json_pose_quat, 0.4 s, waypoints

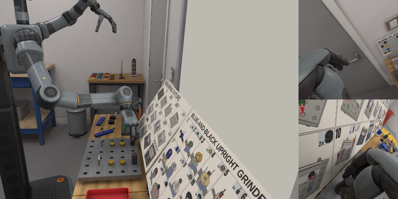R 499 -519 896, -1 -5 -100, -5 -100 5, 16, tips 17 31 123, 25 64 125, 6 64 124, -14 42 57. L 512 32 1384, 0 0 -100, -100 0 0, 96, tips 17 13 122, 29 -106 123, 6 -107 125, -18 -107 121. Base. Camera 160 -1385 1412, 41 85 -32, 91 -42 4
{"right": {"position": [0.499, -0.519, 0.896], "rotation": [0.026, 0.999, -0.026, -0.004], "gripper": 0.016, "thumb": [0.017, 0.031, 0.123], "index": [0.025, 0.064, 0.125], "middle": [0.006, 0.064, 0.124], "ring": [-0.014, 0.042, 0.057]}, "left": {"position": [0.512, 0.032, 1.384], "rotation": [0.000, 0.707, -0.707, 0.000], "gripper": 0.096, "thumb": [0.017, 0.013, 0.122], "index": [0.029, -0.106, 0.123], "middle": [0.006, -0.107, 0.125], "ring": [-0.018, -0.107, 0.121]}, "base": [0.000, 0.000, 0.000]}

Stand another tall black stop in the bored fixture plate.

{"right": {"position": [0.499, -0.518, 0.889], "gripper": 0.002, "thumb": [0.019, 0.046, 0.118], "index": [0.024, 0.055, 0.122], "middle": [0.006, 0.057, 0.122], "ring": [-0.013, 0.042, 0.057]}, "left": {"position": [0.512, 0.033, 1.384], "rotation": [-0.001, 0.707, -0.707, 0.001]}}
